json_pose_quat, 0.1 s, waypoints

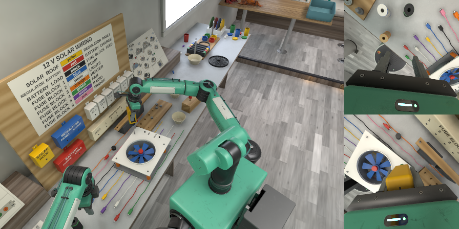R 702 -104 233, 10 23 -97, 92 -39 1, 42. L 409 334 253, 0 0 -100, 76 -65 -1, 56. Base. Camera -97 416 1160, 48 -52 -70, -73 -68 1
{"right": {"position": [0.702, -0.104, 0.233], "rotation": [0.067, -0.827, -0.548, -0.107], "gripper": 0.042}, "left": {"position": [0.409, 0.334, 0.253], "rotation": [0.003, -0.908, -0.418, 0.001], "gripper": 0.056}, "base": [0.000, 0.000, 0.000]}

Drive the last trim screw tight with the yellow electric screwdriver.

{"right": {"rotation": [0.071, -0.826, -0.548, -0.110], "gripper": 0.032}, "left": {"rotation": [0.005, -0.909, -0.418, 0.001]}, "base": [-0.001, 0.001, 0.000]}
